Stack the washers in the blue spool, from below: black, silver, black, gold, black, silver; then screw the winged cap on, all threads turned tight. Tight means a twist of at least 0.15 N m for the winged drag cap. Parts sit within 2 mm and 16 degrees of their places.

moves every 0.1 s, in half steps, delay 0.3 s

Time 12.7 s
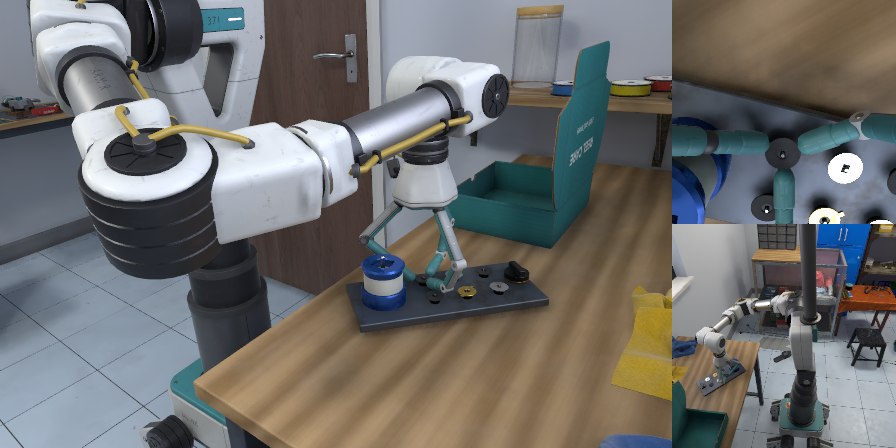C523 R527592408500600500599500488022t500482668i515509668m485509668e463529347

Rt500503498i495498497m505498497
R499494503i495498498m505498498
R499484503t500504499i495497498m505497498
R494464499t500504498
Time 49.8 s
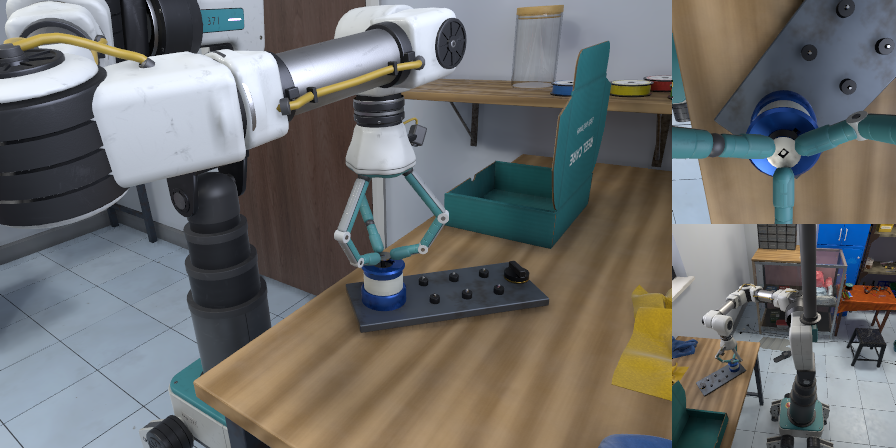C523 R511578399500600500531500405017t500486666i514508667m486507667e450513336

hold
hold
R499496503t500500499i498499499m502499499
Rt500496501i502501500m498501500
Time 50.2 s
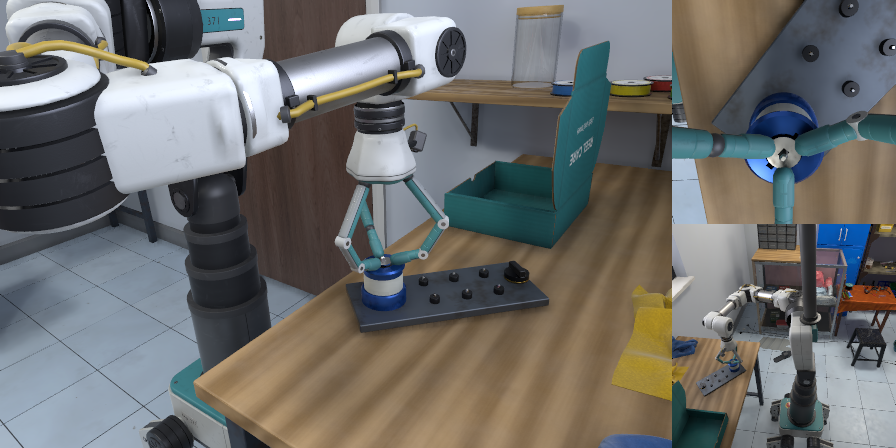C523 R511580399500600500531500405017t500486666i514508667m486508667e450513336

R499494503t500490502i507504501m493504501
Rt500490502i508505501m492505501
hold
hold
Rt500499500
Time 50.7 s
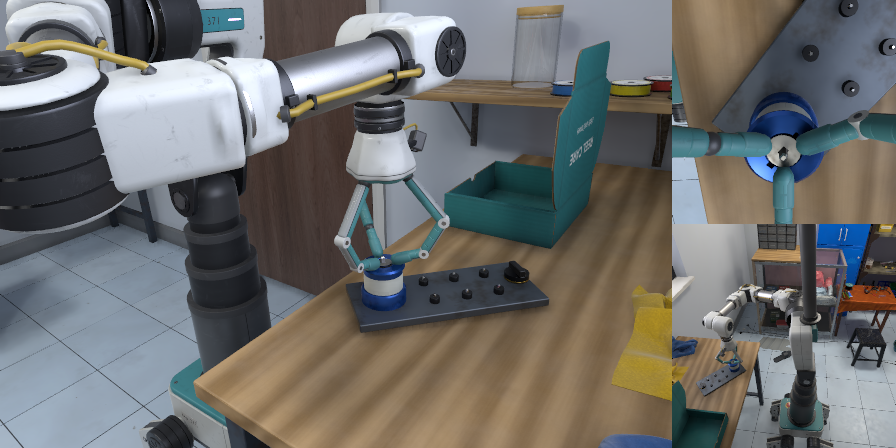C523 R511580399500600500531500405024t500481667i516509667m484509667e450513336

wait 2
R509490504500498500500
R520482506500496500500
R544476510500492500500
R565476513500486500500
